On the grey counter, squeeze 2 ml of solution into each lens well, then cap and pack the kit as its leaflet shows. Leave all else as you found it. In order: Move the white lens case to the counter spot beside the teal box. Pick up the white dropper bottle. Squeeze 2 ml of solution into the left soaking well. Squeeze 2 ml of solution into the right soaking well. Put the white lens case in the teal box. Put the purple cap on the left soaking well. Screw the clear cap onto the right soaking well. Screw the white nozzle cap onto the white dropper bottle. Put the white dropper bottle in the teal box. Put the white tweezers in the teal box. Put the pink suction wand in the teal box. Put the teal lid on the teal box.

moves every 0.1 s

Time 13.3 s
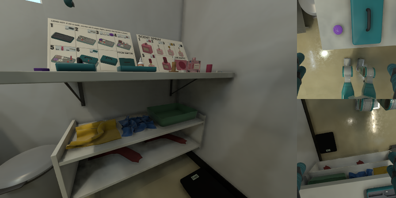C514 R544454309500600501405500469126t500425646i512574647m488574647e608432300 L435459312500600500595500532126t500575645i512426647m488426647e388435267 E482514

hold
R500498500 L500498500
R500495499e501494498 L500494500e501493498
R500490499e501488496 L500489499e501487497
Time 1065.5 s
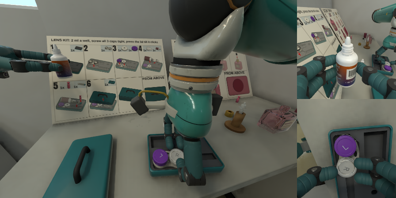C526 R516547283500600500509500600022t500479630i512518631m488518631e588497300 L445509316593519530531501405026t500522645i512479646m488479646e377452241 E486526

R501500500500547500500
R500500500500547500500
R500500499500544500500
R500500500500528500500
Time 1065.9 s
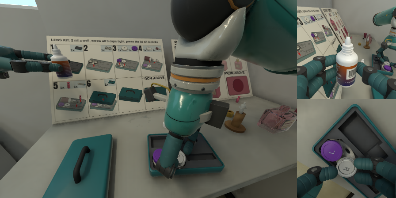C526 R516547282500600500568500574022t500479630i512518631m488518631e588503297 L445509316593519530531501405026t500522645i512479646m488479646e377452241 E486526

hold
R500500500
hold
hold
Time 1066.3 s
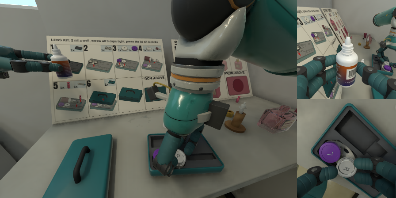C526 R516547283500600500570500571022t500479630i512518631m488518631e588503297 L445509316593519530531501405026t500522645i512479646m488479646e377452241 E486526

Rt500505498i500496499m500496499
Rt500499500i500501500m500501500
Rt500498500i500502500m500502500
Rt500497500i500503500m500503500
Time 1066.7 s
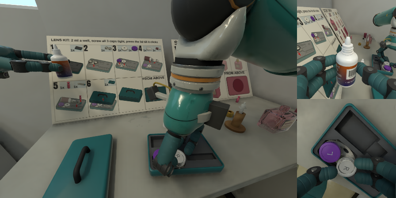C526 R516547282500600500570500572024t500478630i512519631m488519631e588503297 L445509316593519530531501405026t500522645i512479646m488479646e377452241 E486526

Ri500504500m500503500
hold
hold
Rm500501500
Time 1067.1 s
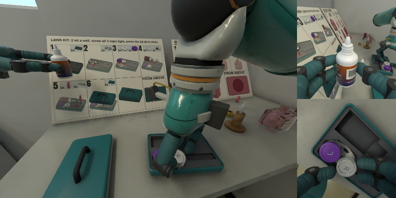C526 R516547282500600500570500572029t500476630i512522631m488522631e588503297 L445509316593519530531501405026t500522645i512479646m488479646e377452241 E486526

R500500500500489500500
R500500500500470500500
R500500501500457500500
R500500501500453500500t500501500e499484507
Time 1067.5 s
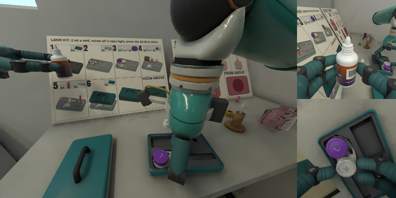C526 R516547283500600500531500595029t500476630i512523631m488522631e588500298 L445509316593519530531501405026t500522645i512479646m488479646e377452241 E486526

R499500500500453500500
R499500500500453500500
R500500500500465500500
R500500500500483500500
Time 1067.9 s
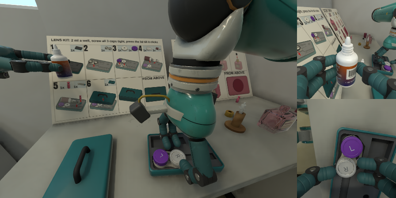C526 R516547283501600500474500597028t500477630i512523631m488522631e588495301 L445509316593519530531501405026t500522645i512479646m488479646e377452241 E486526

hold
hold
Rt500502500i500497500m500497500
Rt500505500i500494500m500495500
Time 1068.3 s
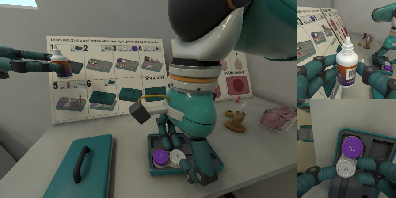C526 R516547283501600500473500596026t500478630i512522631m488521631e587495301 L445509316593519530531501405026t500522645i512479646m488479646e377452241 E486526

Rm500495500
Rt500504500i500494500m500495500
R500500500500501500500t500499499i500499499m500499499
R500501500500516500500t500503497i500496497m500496497
